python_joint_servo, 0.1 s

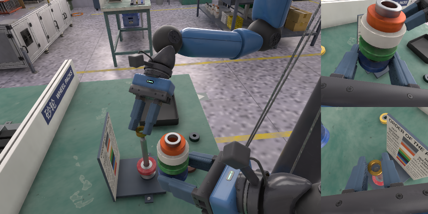R joints 7 -8 111 33 -68 134, 518 -157 203, 61 43 -67, 58 -81 1, 28. L joints -7 -2 93 66 -61 103, 513 -13 209, 40 -85 -34, -90 -43 0, 55. Torso joints 816. Camera 634 171 531, -36 -70 -62, -87 49 -4
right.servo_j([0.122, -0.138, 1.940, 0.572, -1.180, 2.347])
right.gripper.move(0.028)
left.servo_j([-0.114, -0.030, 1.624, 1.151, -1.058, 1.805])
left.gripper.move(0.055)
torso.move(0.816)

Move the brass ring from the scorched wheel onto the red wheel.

right.servo_j([0.121, -0.142, 1.902, 0.582, -1.143, 2.322])
right.gripper.move(0.000)
left.servo_j([-0.114, -0.031, 1.625, 1.154, -1.058, 1.803])
left.gripper.move(0.045)
